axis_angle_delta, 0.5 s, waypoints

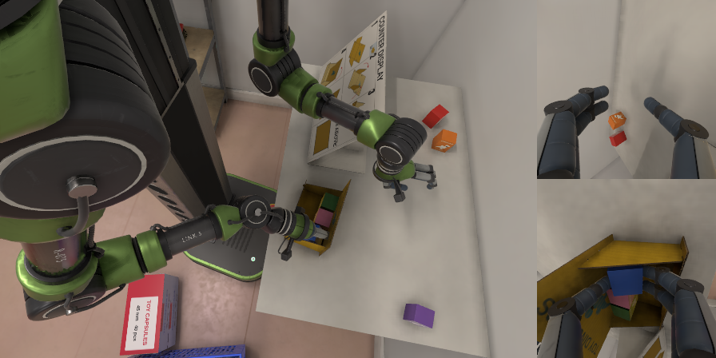R 318 -78 69, 38 23 -89, -92 2 -39, 37, tips 0 -27 144, 12 27 146, -12 27 146. L 535 120 153, 74 20 -64, -62 -17 -77, 48, tips 0 33 145, 12 -32 147, -12 -32 146. Base. Camera 255 -287 844, -12 37 -92, 94 35 2

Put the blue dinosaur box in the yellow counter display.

right position: 0.0 0.0 -0.4; gripper: 2.2; thumb: 0.0 0.8 -0.2; index: 0.0 -0.8 -0.2; middle: 0.0 -0.8 -0.2
left position: 0.0 0.3 0.2; rotation: -0.73 0.21 0.65 3.1; thumb: 0.0 0.0 0.0; index: 0.0 0.0 0.0; middle: 0.0 0.0 0.0
base: 0.0 0.0 0.0
